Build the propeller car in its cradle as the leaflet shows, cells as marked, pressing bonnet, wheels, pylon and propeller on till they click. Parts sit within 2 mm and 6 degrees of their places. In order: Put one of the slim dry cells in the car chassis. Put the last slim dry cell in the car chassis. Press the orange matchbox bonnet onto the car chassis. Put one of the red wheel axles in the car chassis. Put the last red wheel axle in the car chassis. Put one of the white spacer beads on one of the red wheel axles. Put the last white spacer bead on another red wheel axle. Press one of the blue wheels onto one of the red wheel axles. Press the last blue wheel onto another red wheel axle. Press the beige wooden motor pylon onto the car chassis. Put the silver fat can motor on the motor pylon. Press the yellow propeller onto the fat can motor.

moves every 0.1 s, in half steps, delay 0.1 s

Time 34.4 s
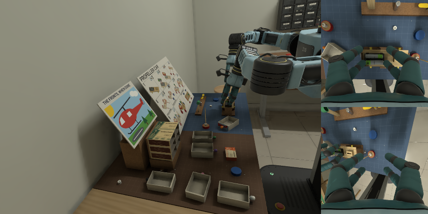C525 R583585505473591470527537589044t519469631i519530631m481530631r481470631e654541573 L565593461468594511532500595049t519533631i519467631m481471630r481529630e569542380

Lm500498500r500502501
Lm500497501r500503501
Lr500503501
hold
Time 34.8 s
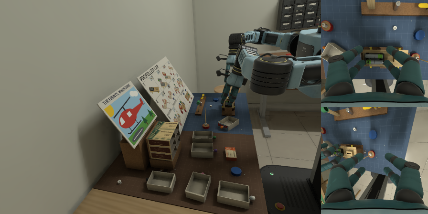C525 R583585505473591470527537589044t519469631i519530631m481530631r481470631e654541573 L565593461468594511532500595049t519533631i519467631m481469631r481531631e569542380

Lm500499500
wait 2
L508484498
L512470494500502500500
L509464482500508500500
L503470464500514498500t500495500i500505500m500505500r500495500
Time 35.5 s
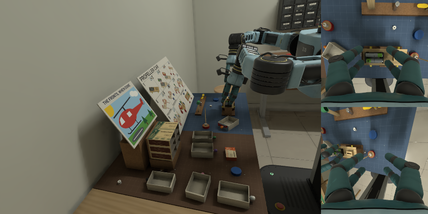C525 R583585505473591470527537589044t519469631i519530631m481530631r481470631e654541573 L566591460468594511532500595049t519533631i519467631m481467631r481533631e569541379

L485482424498532494500
L472492387494550488500t500498500i500504500m500503500r500496500
L461502359490568486500t500494499i500510498m500510498r500490498
L455508347487580484500t500497499i500504499m500504499r500496499
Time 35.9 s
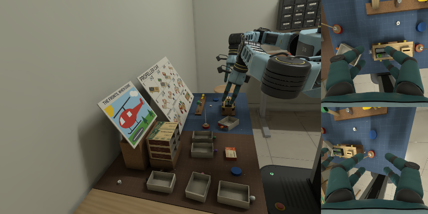C525 R583585506473591469526538589044t519469631i519530631m481530631r481470631e654541573 L564587450472595515546500589041t519529631i519471631m481471631r481529631e574541366

L453512346483590485500t500499500i500499500m500499500r500501500
L453516348482596487500t500502501m500497501
L453518350480598489500
L453520350478596491500
